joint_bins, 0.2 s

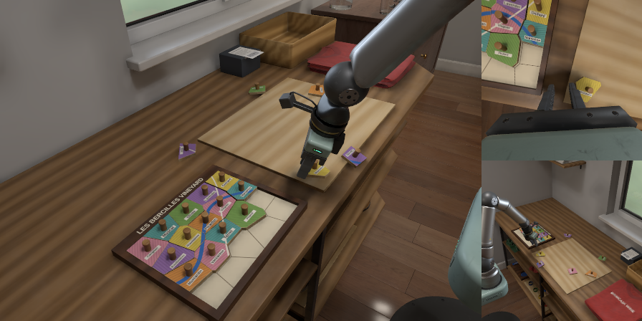R joints -39 16 -16 128 -10 21 13, 459 159 72, 31 -1 -95, 33 -94 12, 28. Torso joints 405. Camera 175 722 555, 51 -62 -60, -79 -61 -4

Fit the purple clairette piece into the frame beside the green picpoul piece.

155 117 134 141 129 137 85 66 128
